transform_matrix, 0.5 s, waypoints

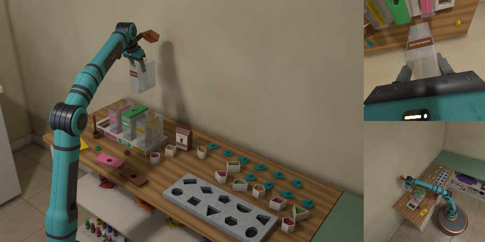R 663 466 352, 32 13 -94, -38 93 0, 58. Base. Camera -104 -1220 1103, 45 74 -50, 86 -51 2
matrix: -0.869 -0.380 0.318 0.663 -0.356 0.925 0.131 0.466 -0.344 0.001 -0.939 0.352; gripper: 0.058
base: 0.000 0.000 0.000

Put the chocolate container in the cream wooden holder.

matrix: -0.868 -0.383 0.315 0.539 -0.360 0.924 0.132 0.528 -0.342 0.002 -0.940 0.316; gripper: 0.053
